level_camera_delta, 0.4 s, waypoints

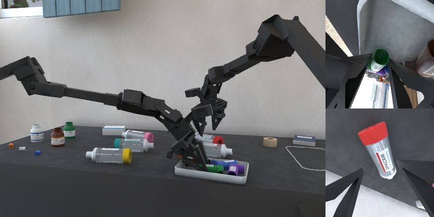R 166 201 966, -2 93 36, -77 21 -60, 66. L 116 240 670, 64 75 -18, 25 1 97, 31. Camera 1060, 0 12 99, 100 -1 0

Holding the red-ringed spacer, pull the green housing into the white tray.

R500469456497559527499 L501501502500499498505
